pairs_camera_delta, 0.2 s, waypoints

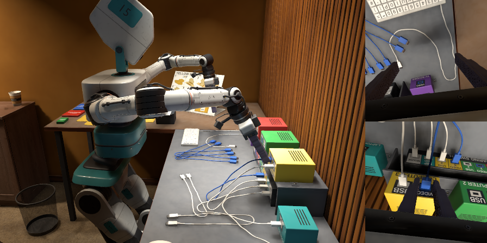R 296 127 1030, 52 82 25, 9 -34 94, 30. L 181 -82 1580, 22 93 29, 19 -33 93, 128. Base. Camera 634, -2 -94 -33

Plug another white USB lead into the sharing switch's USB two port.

R: position x=-1 y=+0 z=+0 rotation rx=+0.0 ry=+0.0 rz=-0.1 grip=+5 | base forward=+0 left=+0 turn_left=+0.0
